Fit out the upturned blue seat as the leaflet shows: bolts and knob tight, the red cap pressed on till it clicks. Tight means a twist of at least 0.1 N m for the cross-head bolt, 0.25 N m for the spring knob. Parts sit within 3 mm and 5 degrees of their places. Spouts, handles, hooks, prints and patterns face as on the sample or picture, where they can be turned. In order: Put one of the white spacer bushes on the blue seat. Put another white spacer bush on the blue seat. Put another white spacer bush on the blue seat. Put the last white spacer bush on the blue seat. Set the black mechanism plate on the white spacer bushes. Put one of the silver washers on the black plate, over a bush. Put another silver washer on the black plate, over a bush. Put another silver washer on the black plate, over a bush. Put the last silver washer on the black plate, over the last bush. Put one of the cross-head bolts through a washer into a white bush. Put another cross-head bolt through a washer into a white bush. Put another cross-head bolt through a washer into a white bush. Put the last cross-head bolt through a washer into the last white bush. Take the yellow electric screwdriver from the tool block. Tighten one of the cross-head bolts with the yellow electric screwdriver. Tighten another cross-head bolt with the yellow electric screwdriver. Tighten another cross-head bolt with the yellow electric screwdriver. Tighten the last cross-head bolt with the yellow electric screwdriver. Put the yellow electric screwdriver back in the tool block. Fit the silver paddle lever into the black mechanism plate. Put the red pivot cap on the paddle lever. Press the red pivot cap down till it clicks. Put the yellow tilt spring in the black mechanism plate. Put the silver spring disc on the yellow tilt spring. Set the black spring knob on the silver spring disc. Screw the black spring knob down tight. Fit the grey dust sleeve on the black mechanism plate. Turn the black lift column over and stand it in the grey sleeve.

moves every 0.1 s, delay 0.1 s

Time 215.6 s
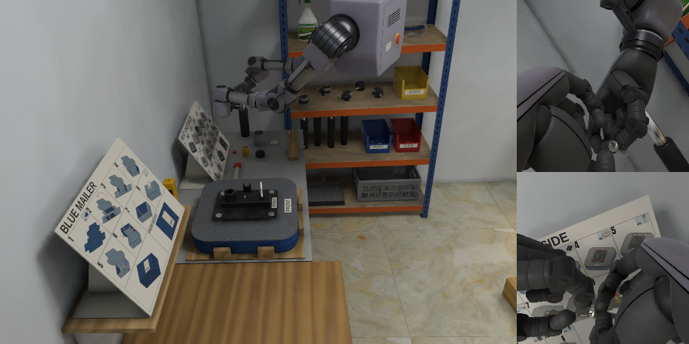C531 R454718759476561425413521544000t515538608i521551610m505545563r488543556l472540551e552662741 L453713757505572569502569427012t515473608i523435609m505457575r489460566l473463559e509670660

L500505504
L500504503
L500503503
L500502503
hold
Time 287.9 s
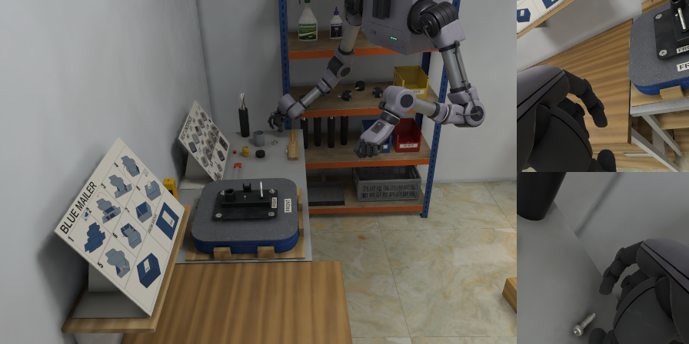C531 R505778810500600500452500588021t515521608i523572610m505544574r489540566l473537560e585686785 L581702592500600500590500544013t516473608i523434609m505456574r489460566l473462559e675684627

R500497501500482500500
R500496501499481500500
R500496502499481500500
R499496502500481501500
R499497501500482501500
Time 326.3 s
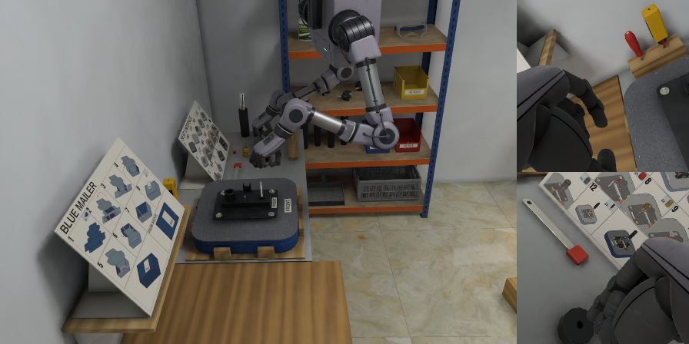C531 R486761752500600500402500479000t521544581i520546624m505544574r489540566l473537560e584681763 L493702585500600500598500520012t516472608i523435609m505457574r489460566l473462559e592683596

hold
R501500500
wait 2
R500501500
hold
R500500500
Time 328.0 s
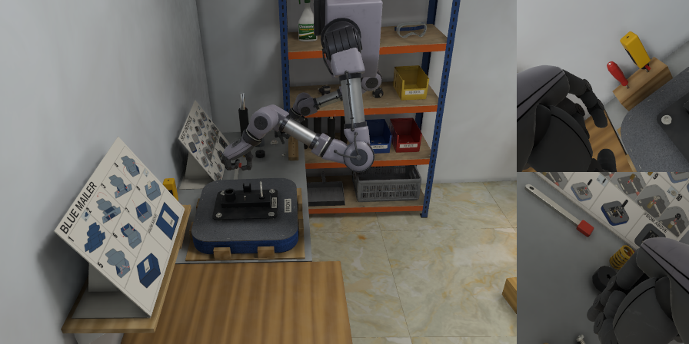C531 R512762745500600500400500508000t521544581i520546624m505544574r489540566l473537560e608681727 L468702584500600500600500490012t516472608i523435609m505457574r489460566l473462559e566684566

B503540440
B502533451
B501524463
R501500501500501499500 B500514479
hold
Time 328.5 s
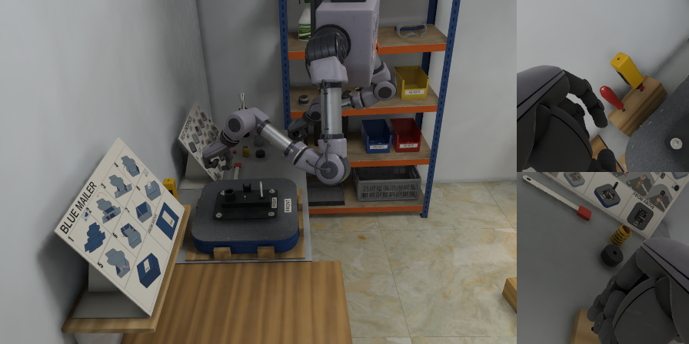C531 R528762736500600500404500530000t521544581i520546624m505544574r489540566l473537560e618681699 L451702588500600500595500469012t516472608i523435609m505457574r489460566l473462559e544684549

hold
hold
hold
hold
hold
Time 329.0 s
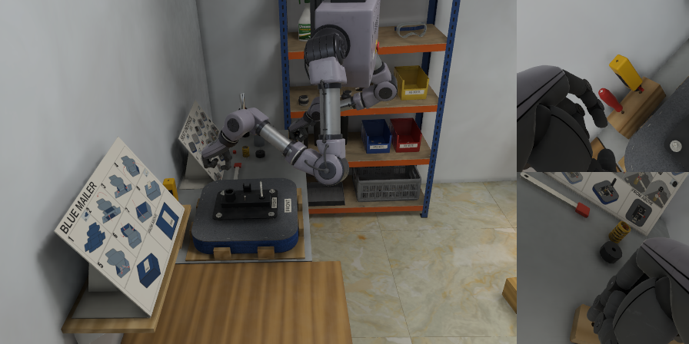C531 R528762736500600500405500531000t521544581i520546624m505544574r489540566l473537560e618681697 L451702588500600500595500469012t516472608i523435609m505457574r489460566l473462559e542683549

R497500506500504500500
R494499512500508500500
R492499518500511500500
R490499521500513500500
R488498525501516500500
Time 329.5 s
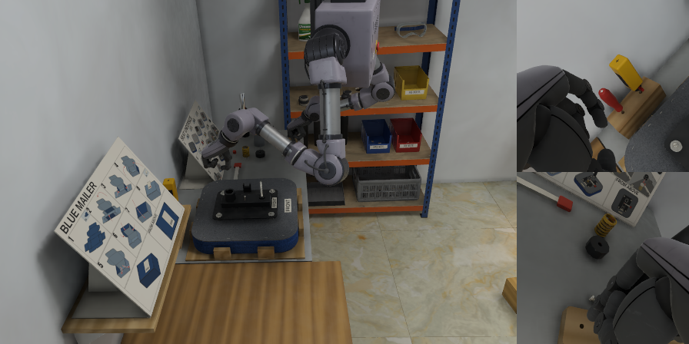C531 R526761742500600499409501542000t521544581i520546624m505544574r489540566l473537560e616682699 L451702588500600500595500469012t516472608i523435609m505457574r489460566l473462559e542683548

R488498526501517500500
R488501526501517500500
R488505525501516500500
R490512521500513500500
R492518516500510500500
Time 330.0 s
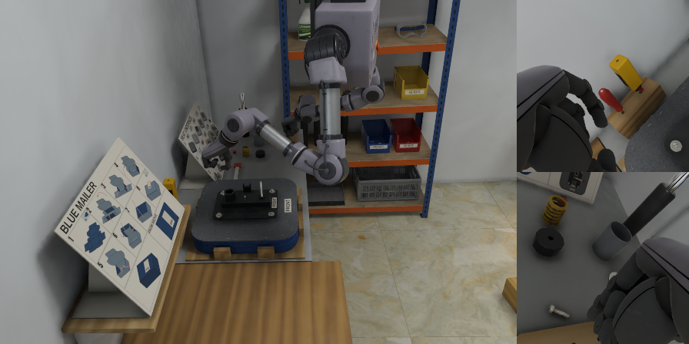C531 R520762755500600500426500567000t521544581i520546624m505544574r489540566l473537560e607686704 L451702588500600500595500469012t516472608i523435609m505457574r489460566l473462559e542683548

R495517511501507500500
R497512506501505500500
R499507503
hold
hold
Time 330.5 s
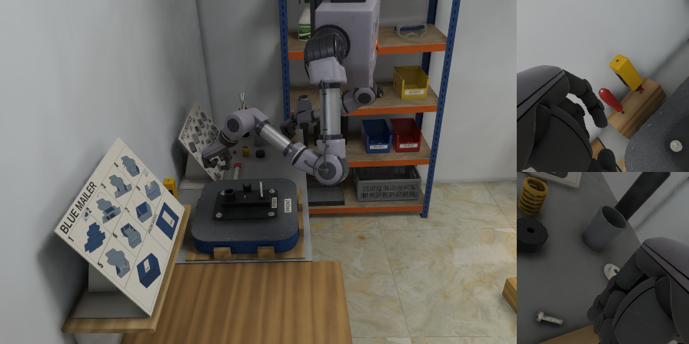C531 R518769760500600500433500574000t521544581i520546624m505544574r489540566l473537560e600688705 L451702588500600500595500469012t516472608i523435609m505457574r489460566l473462559e542683548

hold
hold
hold
R499500501
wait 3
R498503497
R496507493
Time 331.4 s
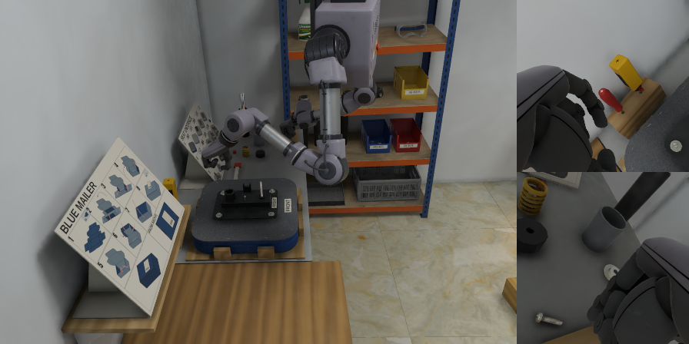C531 R518769760500600500433500574000t521544581i520546624m505544574r489540566l473537560e599688705 L451702588500600500595500469012t516472608i523435609m505457574r489460566l473462559e542683548

R493510490
R492512490
R492513490
R493514490
R495514492
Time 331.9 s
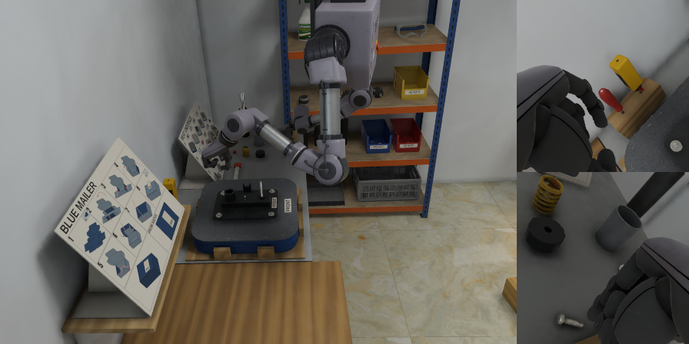C531 R514774756500600500433500574000t521544581i520546624m505544574r489540566l473537560e594690702 L451702588500600500595500469012t516472608i523435609m505457574r489460566l473462559e542683548

R497515496
R499511499
R500506500
hold
hold
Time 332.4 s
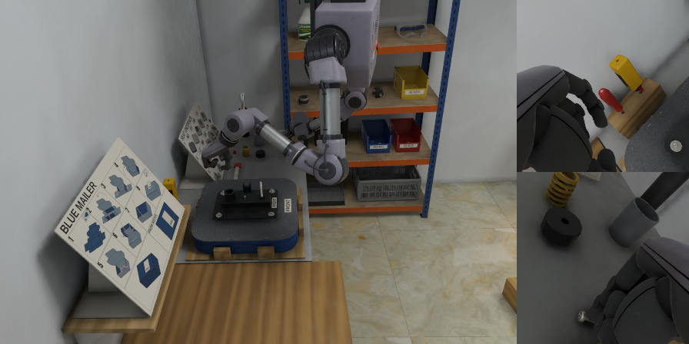C531 R513781753500600500433500574000t521544581i520546624m505544574r489540566l473537560e589691700 L451702588500600500595500469012t516472608i523435609m505457574r489460566l473462559e542683548

R500500500
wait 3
R500501500
hold
R500501499
R499502497
R498502495
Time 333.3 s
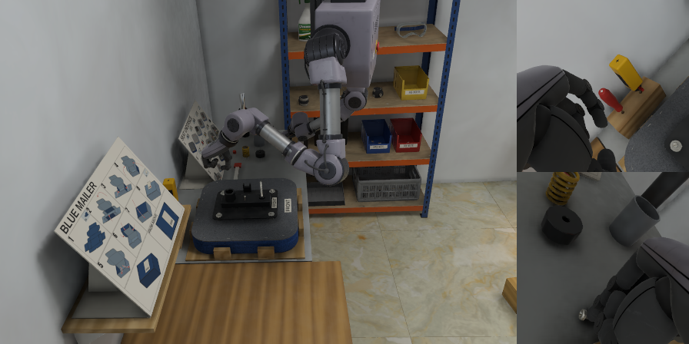C531 R513781753500600500433500574000t521544581i520546624m505544574r489540566l473537560e589691700 L451702588500600500595500469012t516472608i523435609m505457574r489460566l473462559e542683548

R497501493
R497501493
R497501494i500502501
R497501494
R497501494
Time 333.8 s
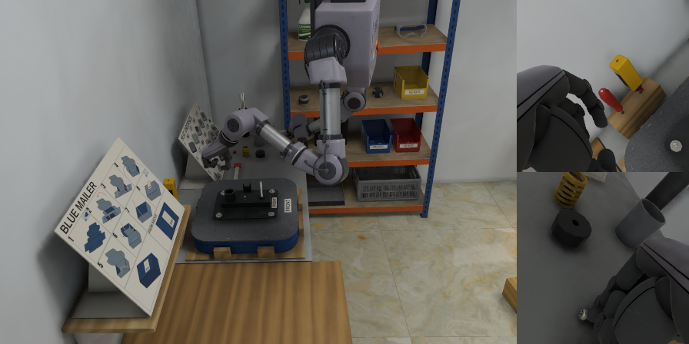C531 R511781751500600500433500574000t521544581i520546624m505544574r489540566l473537560e588692698 L451702588500600500595500469012t516472608i523435609m505457574r489460566l473462559e542683548

R497501493i500503501
R497501494
R497501494i500502501
R497501494
R497501494
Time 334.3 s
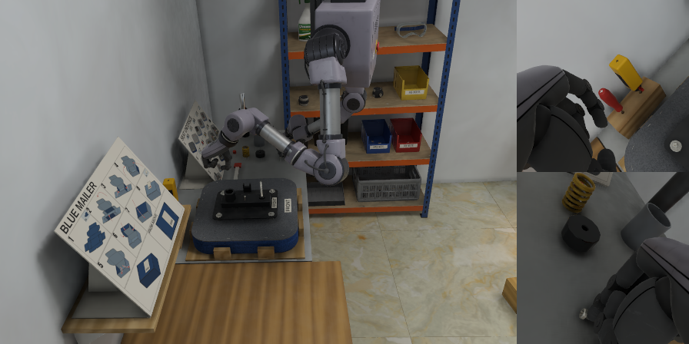C531 R509781747500600500433500574000t521544581i520547624m505544574r489540566l473537560e587692696 L451702588500600500595500469012t516472608i523435609m505457574r489460566l473462559e542683548

R497501494
R497501493
R497500493i500502501
R497501494
R498501497
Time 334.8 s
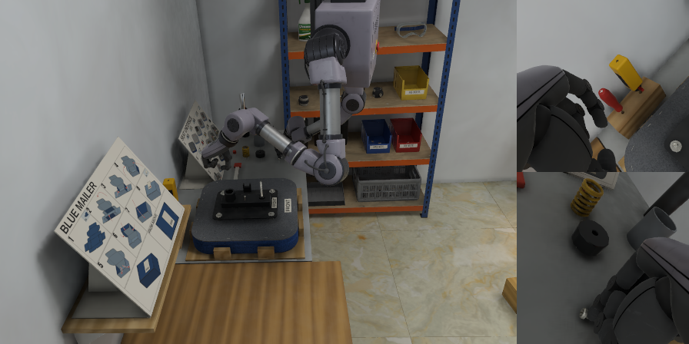C531 R508781744500600500433500574000t521544581i520547625m505544574r489540566l473537560e586692694 L451702588500600500595500469012t516472608i523435609m505457574r489460566l473462559e542683548

hold
hold
R500498499i500501500
R500495499
R500489500499500500500
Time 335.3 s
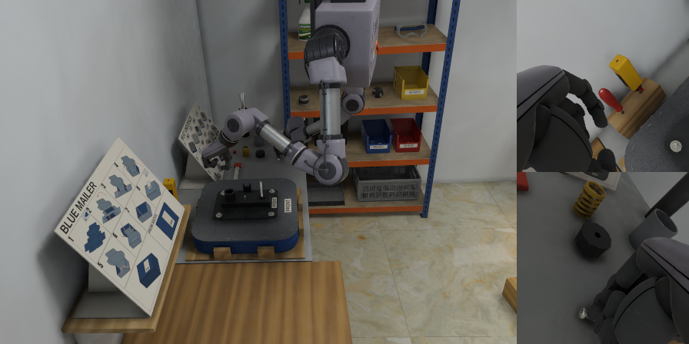C531 R507781743500600500433500574000t521544581i520548625m505544574r489540566l473537560e586692693 L451702588500600500595500469012t516472608i523435609m505457574r489460566l473462559e542683548

R501484502i500498500
R503481503i500497499
R504481504i500498499
R503483504i500501500
R503488503i500500501
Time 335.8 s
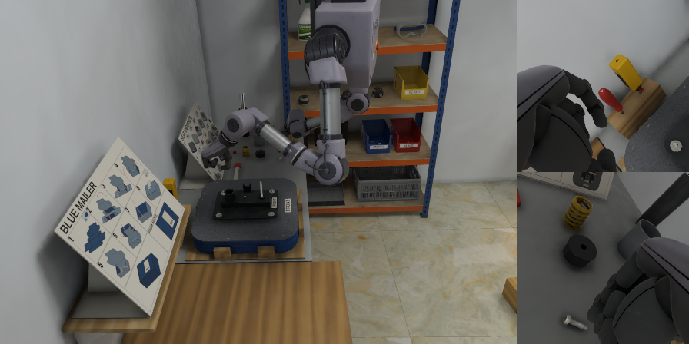C531 R508772744500600499433500574000t521544581i520545623m505544574r489540566l473537560e591691693 L451702588500600500595500469012t516472608i523435609m505457574r489460566l473462559e542683548

R502494501i500499500
Ri500499500
Ri500501500
Ri500502501
Ri500502501
Rt500501506i501510503
Rt498494527i503528505
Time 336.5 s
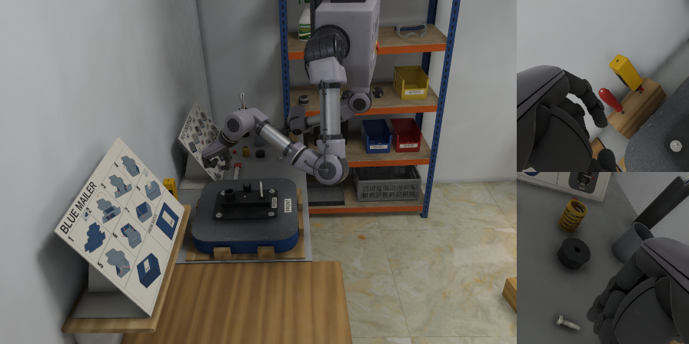C531 R509769745500600499433500574000t521544581i520546624m505544574r489540566l473537560e593691693 L451702588500600500595500469012t516472608i523435609m505457574r489460566l473462559e542683548

Rt495470542i504546503
Rt494447535i504547498
Rt496453516i503532495
Rt499470501
Rt500488498
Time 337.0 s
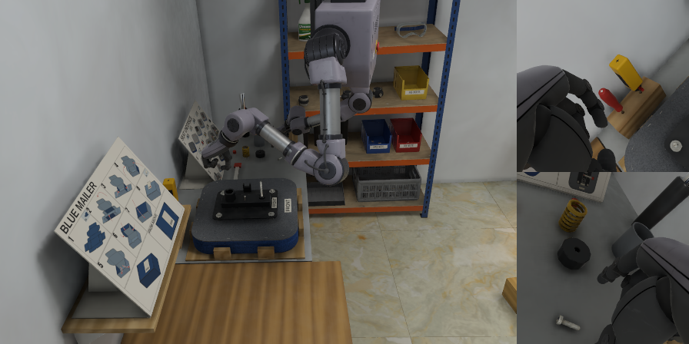C531 R509769745500600499433500574057t515500625i525600626m505544574r489540566l473537560e593691693 L451702588500600500595500469012t516472608i523435609m505457574r489460566l473462559e542683548

hold
hold
R500491501t500503501i500499500
R498482501t500506502i500496500
R489482501500501500500t500510501i500493499
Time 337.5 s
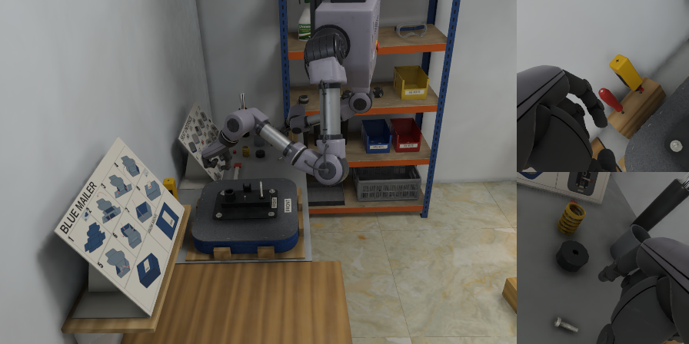C531 R509768745500600499433500574068t515488623i525599626m505544574r489540566l473537560e593691693 L451702588500600500595500469012t516472608i523435609m505457574r489460566l473462559e542683548

R478486501t500511501i500495499
R474492502t500511498i500497498
R479497502t500510494i500496497
R488500501t500510489i500493492
Rt500510486i499491488
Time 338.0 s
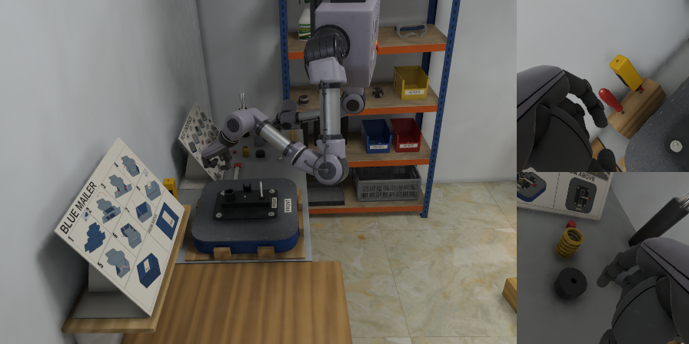C531 R500762746500600500434500575047t515505623i524590625m505544574r489540566l473537560e586692693 L451702588500600500595500469012t516472608i523435609m505457574r489460566l473462559e542683548

Rt500510489i500491486
Rt500510494i500491491
Rt500510498i499490496
Ri499490499
Ri500495500 B498499500
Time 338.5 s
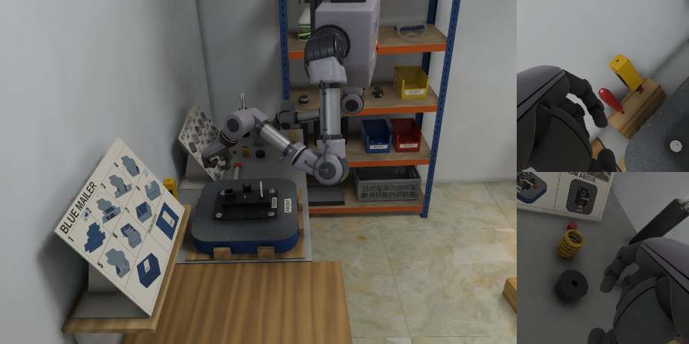C531 R498762746500600499434500575020t516523609i523572610m505544574r489540566l473537560e585692693 L451702588500600500595500469012t516472608i523435609m505457574r489460566l473462559e542683548

Rt500501500i500495500 B488497499
Ri500496500 B473494498
Rt500501500 B461491498
Rt500502500 B458490498
Rt500499500 B466492498
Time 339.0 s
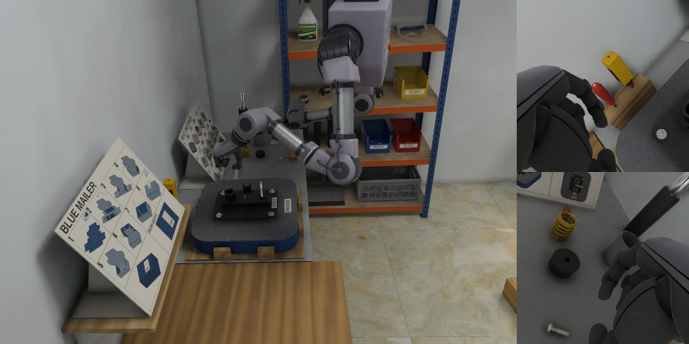C531 R509762746500600499434500575014t516525609i523565609m505544574r489540566l473537560e595692692 L460702588500600500595500468012t516472608i523435609m505457574r489460566l473462559e552683548

Rt500502499i500497499m500500499r500500499l500501499 B481496499
Rt500501500i500500501m500500499
Rt500501500i500499500
Rt500501500i500502500m500500501
Ri500501500m500500501
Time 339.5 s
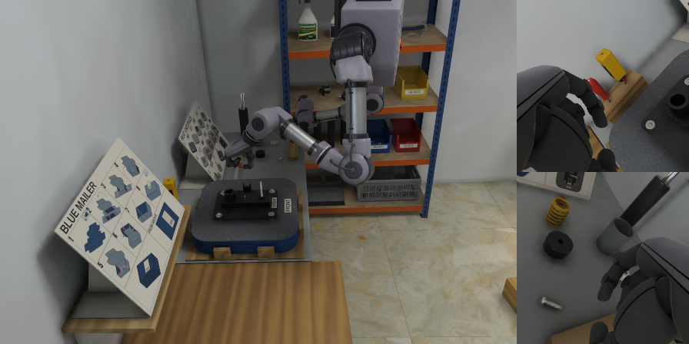C531 R518762745500600500434500575012t516527608i522564610m505544574r489540566l473538559e605692691 L470702587500600500595500468012t516472608i523435609m505457574r489460566l473462559e561683547

Rt500501500r500500501
hold
hold
R492506501
R484513501500501500500
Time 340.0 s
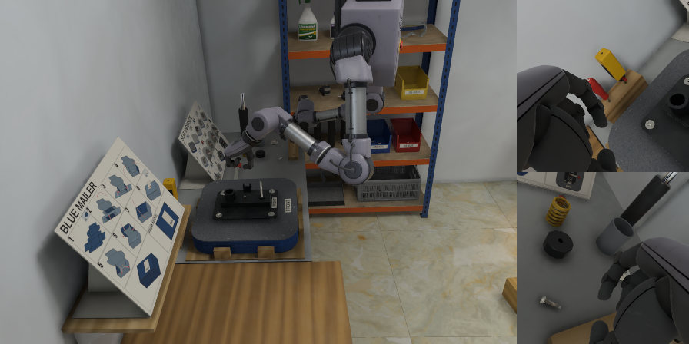C531 R519762745500600500434500575011t516528608i522565610m505544575r489540566l473538559e605692691 L470702587500600500595500468012t516472608i523435609m505457574r489460566l473462559e561683547

R479519502
R481522502
R487519501501500500500
R491513500
R496506500
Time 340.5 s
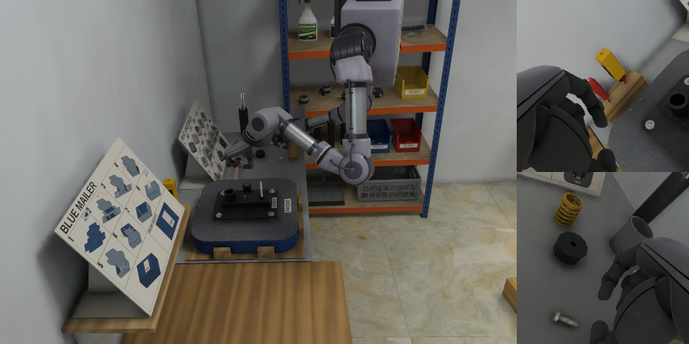C531 R510771746500600500435500576011t516528608i522565610m505544575r489540566l473538559e593693694 L470702587500600500595500468012t516472608i523435609m505457574r489460566l473462559e561683547

hold
R500500501
R500500500
R499501500t500501500i500499500
R499506499t500503499i500497499m500500499r500500499
R498512498500501500500t500501500i500499500m500500499
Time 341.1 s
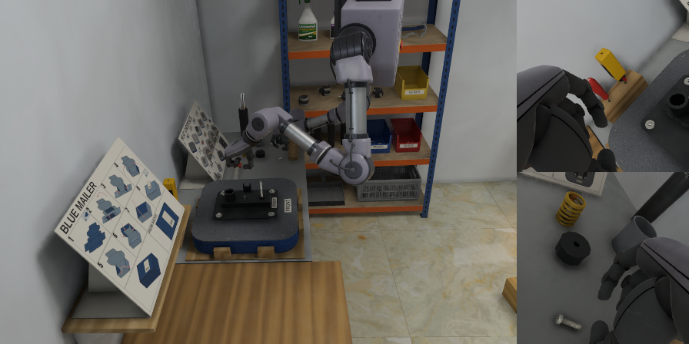C531 R509773746500600500435500576011t516528608i522565610m505544575r489540566l473538559e591692694 L470702587500600500595500468012t516472608i523435609m505457574r489460566l473462559e561683547

R497518497m500500499
R495522497m500500501
R497522497m500500501
R499519499
R500513500
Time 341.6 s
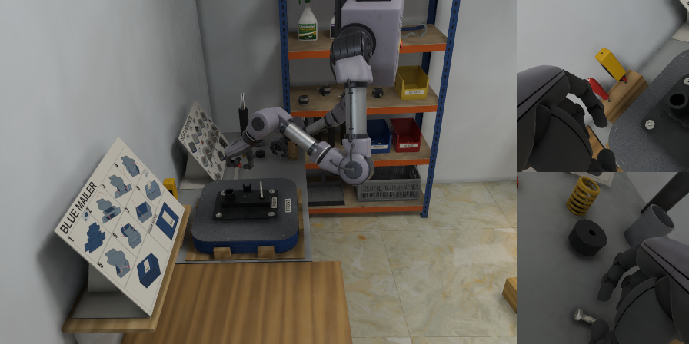C531 R507782745500600500436500577009t516529608i522563610m505544574r489540566l473538559e584692696 L470702587500600500595500468012t516472608i523435609m505457574r489460566l473462559e561683547

R500508500
hold
R500501500
hold
hold
Rt500503500i500497500
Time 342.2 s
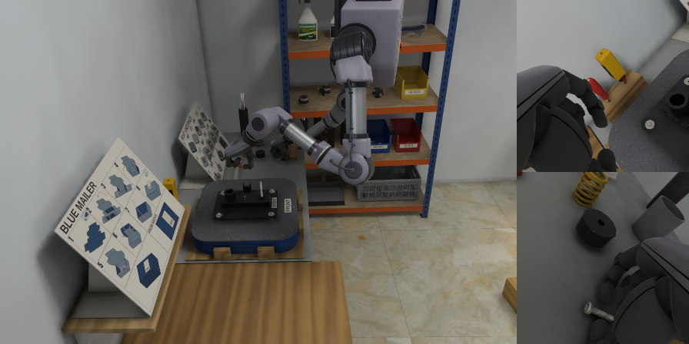C531 R507787745500600500436500577009t516529608i522563609m505544575r489540566l473538559e582691697 L470702587500600500595500468012t516472608i523435609m505457574r489460566l473462559e561683547

Rt500505500i500495500
hold
R501501500i500495500
Rt500502500i500495500
hold
R500502500t500503500i500496500
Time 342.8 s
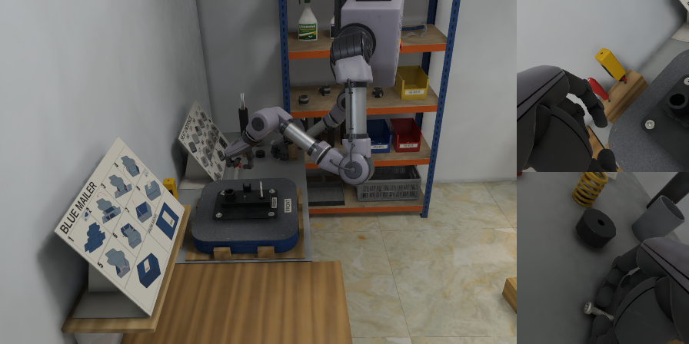C531 R507787745500600500436500577001t516534608i522556609m505544575r489540566l473538559e582691697 L470702587500600500595500468012t516472608i523435609m505457574r489460566l473462559e561683547

Ri500496500
R501501500t500503501i500496501
R501501499t500503501i500499501
Rt500501499i500499499m500500499
Rt500503498i500497497m500500497r500501498l500500499
